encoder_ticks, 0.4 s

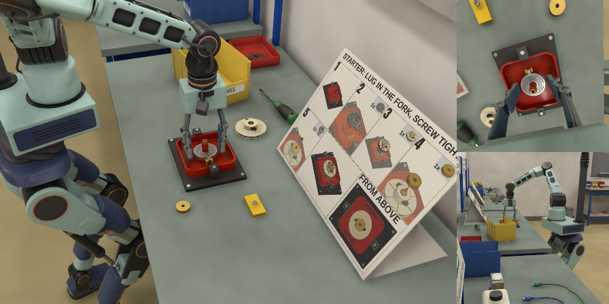R joints 110 50 74 118 -57 61 -80, 276 -342 44, 0 0 -100, -96 28 0, 68. Torso joints 327. Base. Camera -156 -1090 729, 43 65 -63, 83 -55 0
3300,2617,2895,3387,1395,2743,1135,68,327,0,0,2048

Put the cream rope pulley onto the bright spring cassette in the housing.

3315,2585,2944,3364,1449,2785,1105,68,327,0,0,2048
